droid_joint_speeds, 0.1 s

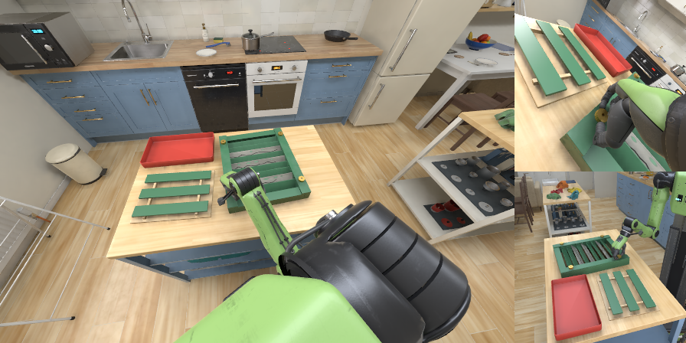R joints 2 1 123 -88 2, 465 -162 52, 0 0 -100, 100 -2 0, 15, tips 13 27 107, 21 68 108, 6 44 71, -10 41 64. Torso joints 752. Base. Head -35 52. Camera 112 -43 650, 51 -35 -79, -57 -82 0

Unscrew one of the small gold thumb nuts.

[0.00, 0.00, 0.00, 0.00, 0.00, 0.89, -0.005, 0.025, -0.005, 0.000, -0.028, -0.005, 0.000, 0.000, 0.000, 0.000, 0.000, 0.000, 0.000, 0.000, 0.000, 0.00, 0.00, 0.00]
